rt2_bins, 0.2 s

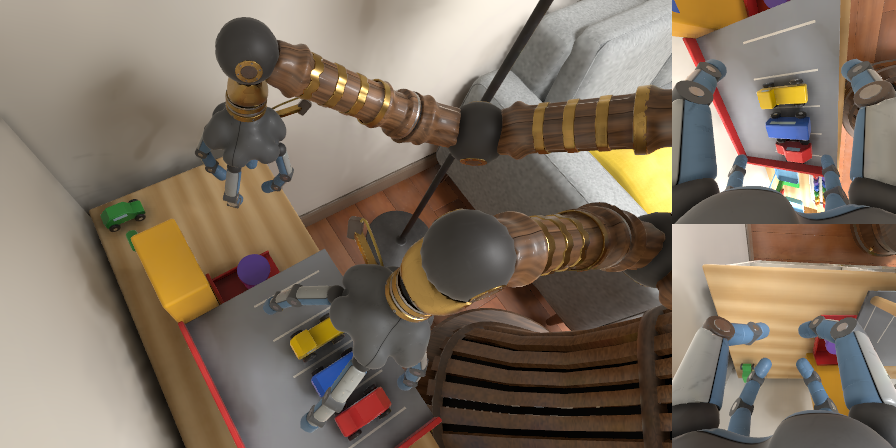R 797 -173 870, 6 10 -99, -4 99 10, 64, tips 0 -42 179, 42 0 179, 0 42 179, -42 0 179. L 557 89 956, 26 18 -95, -14 -97 -22, 195, tips 0 110 179, 110 0 179, 0 -110 179, -110 0 179. Camera 601 217 1569, 1 -45 -89, -96 -24 11

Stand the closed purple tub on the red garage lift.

1 128 128 128 128 128 128 170 128 128 128 128 128 128 128 128 128 128 128 128 128 128 128 128 128 128 0 128 128 128 128 128 128 128 128 128 128 128 128
